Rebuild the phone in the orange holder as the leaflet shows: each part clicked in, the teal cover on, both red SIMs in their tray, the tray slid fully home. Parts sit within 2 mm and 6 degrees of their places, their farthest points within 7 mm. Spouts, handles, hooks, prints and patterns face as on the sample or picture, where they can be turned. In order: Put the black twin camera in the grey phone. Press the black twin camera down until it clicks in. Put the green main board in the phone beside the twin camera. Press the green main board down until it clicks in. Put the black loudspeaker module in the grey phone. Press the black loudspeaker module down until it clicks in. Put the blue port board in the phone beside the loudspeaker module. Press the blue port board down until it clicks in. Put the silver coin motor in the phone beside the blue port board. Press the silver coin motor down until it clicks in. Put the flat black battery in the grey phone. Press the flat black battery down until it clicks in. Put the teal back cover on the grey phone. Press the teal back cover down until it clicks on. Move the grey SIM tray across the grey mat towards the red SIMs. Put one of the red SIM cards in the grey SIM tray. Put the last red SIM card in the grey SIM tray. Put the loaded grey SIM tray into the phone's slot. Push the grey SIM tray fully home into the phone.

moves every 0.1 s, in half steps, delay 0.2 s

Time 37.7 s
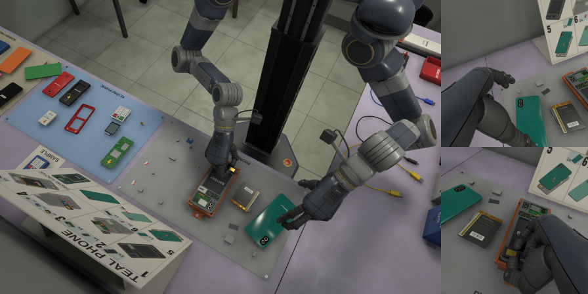C561 R519709345533592481449501414004t518532606i518560608m507543570r490541562l479539556e480692442 L556676309465591520550500587096t515512623i523394624m506394625r490460566l478461560e644669359

Rt500497500i500502499
hold
Rt500499500i500502500m500500502r500500501l500500501
Rm500500504r500500502l500500502
Rt499501500r500499503
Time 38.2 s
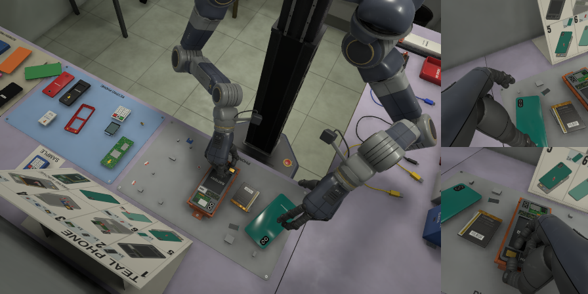C561 R519710345533592481448501414008t518530606i518562607m507543569r490541562l479539556e480692442 L556676309465591520550500587096t515512623i523394624m506394625r490460566l478461560e644669359

Rm500500503r500500502l500500502
Rr500500502
Rl500500501
R499498503
R499494503
R499488503
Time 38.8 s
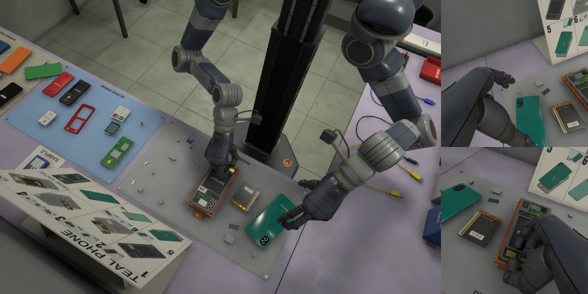C561 R519710345533592481448501414008t517530606i518563608m507543574r490541566l479539559e480692442 L556676309465591520550500587096t515512623i523394624m506394625r490460566l478461560e644669359

R500490496499500505500
R499496487500500512500
R498500485499502514500
R498504485498502513500
R499506491
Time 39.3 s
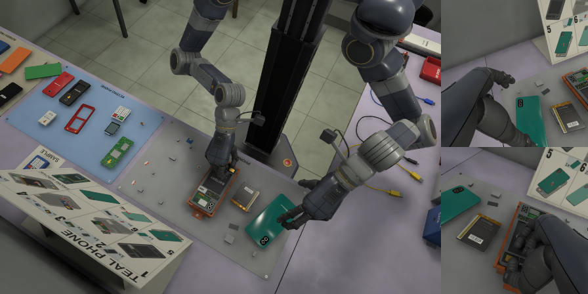C561 R519708343528594481448498414008t517530606i518563608m507543574r490541566l479539559e479691439 L556676309465591520550500587096t515512623i523394624m506394625r490460566l478461560e644669359

R499508498
R499512503
R500516504
R499518503t500499501
R498520501
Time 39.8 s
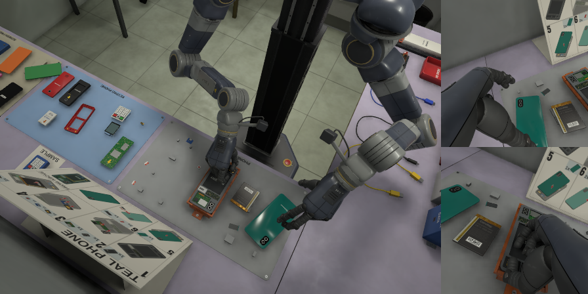C561 R518710341524595480448495415007t518531605i518563608m507543574r490541566l479539559e479691436 L556676309465591520550500587096t515512623i523394624m506394625r490460566l478461560e644669359

hold
R500516500501500502500t498497504
R500516500t498496505e497500502
Rt497495506
hold
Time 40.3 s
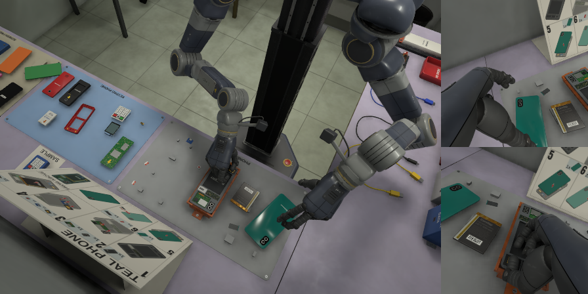C561 R519711341524595479448495415005t519533603i518563608m507543574r490541566l479539559e480691437 L556676310465591520550500587096t515512623i523394624m506394625r490460566l478461560e644669359

R500514500t497495506
R500502500t497495506
R498490501t497494506
R496486505t497494505
R488488516t498493503i500503500
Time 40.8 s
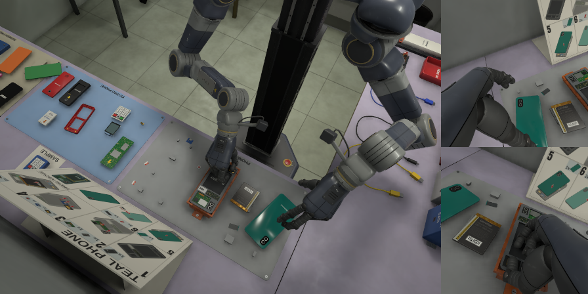C561 R518710341524595480448495415007t518531607i518563608m507543574r490541566l479539559e479691436 L556676309465591520550500587096t515512623i523394624m506394625r490460566l478461560e644669359

R472488532502500503500t500498499
R456488548506498506500t501502496i499502500e480496542
R436490565507498508500t502503496e449480555
R420496577507498508500e431464572
R415502584509498508500t501501499e425452583
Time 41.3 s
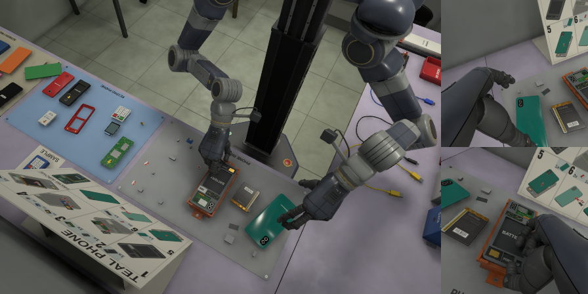C561 R511707349521596483449496414013t516526608i518566608m507543574r490541566l479539559e477691441 L556676309465591520550500587096t515512623i523394624m506394625r490460566l478461560e644669359

R417506588511498507500e426436587
R426510580511500507500e432426581
R437512567508500507500e449432571
R455512547507498505500e473452553
R472508528e487472533
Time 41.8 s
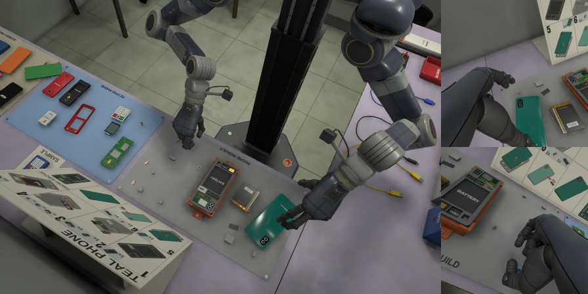C561 R489708370514599490450499414011t517528606i517566608m507543574r490541566l479539559e458676464 L556676309465591520550500587096t515512623i523394624m506394625r490460566l478461560e644669359

R487502514
R497500506501500502500
R501500502
hold
hold
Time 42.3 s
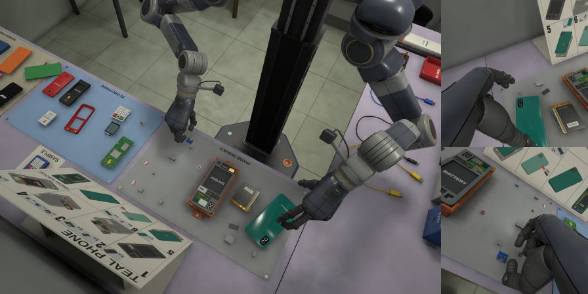C561 R484710375512599493451500413011t517528606i517566608m507543574r490541566l479539559e454669472 L556676309465591520550500587096t515512623i523394624m506394625r490460566l478461560e644669359

R502506499
R503514498
R507526496
R507536496
R508534498
R504526500
